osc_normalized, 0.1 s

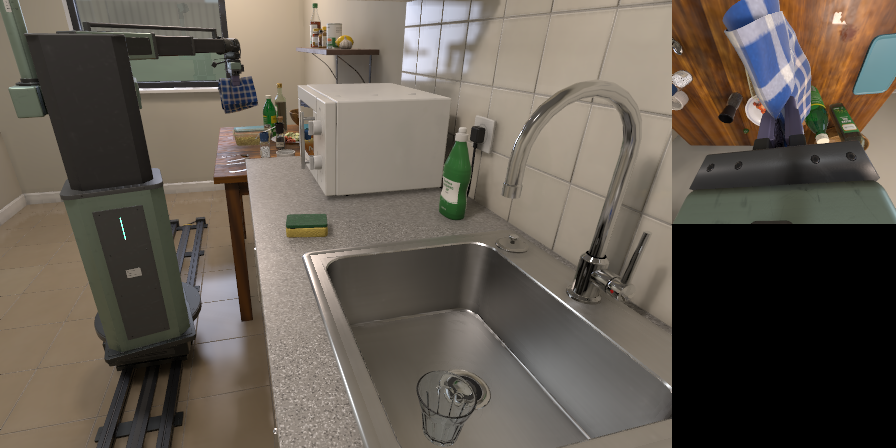R 582 -607 1118, 0 0 -100, 100 -1 0, 7. Base. Camera -1650 -129 1314, 82 -39 -42, -43 -90 0

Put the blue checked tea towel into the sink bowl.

[0.000, 0.000, 0.000, 0.000, 0.000, 0.000, 0.90, -0.142, 0.028, 0.000]
